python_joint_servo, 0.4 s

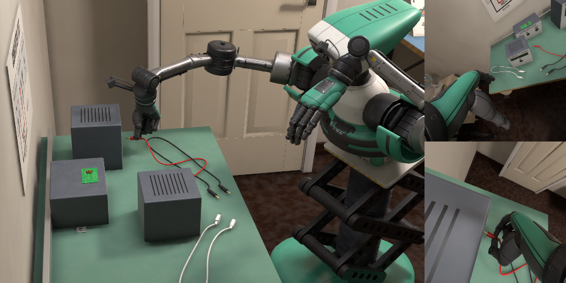R joints 120 41 -96 62 -94 104 -31, 674 -332 823, 29 27 -92, -56 -73 -39, 0, tips 18 35 106, 19 55 108, 7 45 63, -10 43 56, -22 42 51. L joints 150 60 -82 118 96 -98 59, 468 181 1053, 0 0 -100, -100 0 0, 96, tips 15 12 123, 21 -106 124, 4 -106 125, -13 -107 122, -28 -104 102. Torso joints 89. Base. Camera 1361 1082 1710, -49 -72 -49, -84 54 5
right.servo_j([2.096, 0.712, -1.670, 1.085, -1.645, 1.812, -0.541])
right.gripper.move(0.000)
right.move_thumb(0.018, 0.035, 0.106)
right.move_index(0.019, 0.055, 0.108)
right.move_middle(0.007, 0.045, 0.063)
right.move_ring(-0.010, 0.043, 0.056)
right.move_little(-0.022, 0.042, 0.051)
left.servo_j([2.624, 1.043, -1.438, 2.065, 1.675, -1.712, 1.031])
left.gripper.move(0.096)
left.move_thumb(0.015, 0.012, 0.123)
left.move_index(0.021, -0.106, 0.124)
left.move_middle(0.004, -0.106, 0.125)
left.move_ring(-0.013, -0.107, 0.122)
left.move_little(-0.028, -0.104, 0.102)
torso.move(0.089)
base.move(0.000, 0.000, 0.000)

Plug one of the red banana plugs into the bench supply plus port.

right.servo_j([2.088, 0.683, -1.672, 1.032, -1.650, 1.803, -0.566])
right.move_thumb(0.019, 0.043, 0.102)
right.move_index(0.021, 0.046, 0.103)
right.move_ring(-0.010, 0.042, 0.056)
